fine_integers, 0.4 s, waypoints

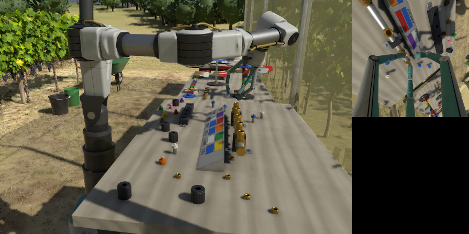R 593 -66 122, -28 31 -91, -29 87 39, 39, tips 0 -26 200, 22 13 200, -22 12 200. Base. Camera 328 -1156 387, 2 95 -31, 100 -2 0
59309,-6576,12229,5081,-28177,-5397,3901,0,-2618,19982,2249,1293,19958,-2235,1245,19962,0,0,0

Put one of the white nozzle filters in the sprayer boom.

64298,-6672,14692,8036,-29617,-1813,3925,0,-2613,19985,2208,1332,19967,-2268,1255,19970,-1,6,-1
